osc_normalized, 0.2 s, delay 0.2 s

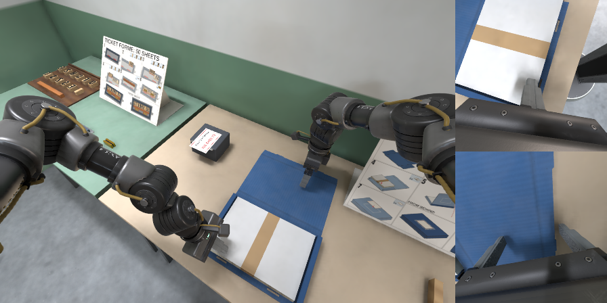R 622 -293 845, -5 4 -100, 90 -44 -6, 108. L 344 13 868, -5 -49 -87, -89 41 -19, 0. Base. Head 0 48. Camera 129 0 1511, 67 0 -74, 0 -100 0

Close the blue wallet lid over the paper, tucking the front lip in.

[-0.012, 0.001, -0.017, -0.005, 0.006, 0.001, -0.97, -0.003, -0.003, -0.027, 0.000, 0.000, 0.000, 1.00, 0.000, 0.000, 0.000, 0.000, 0.000]
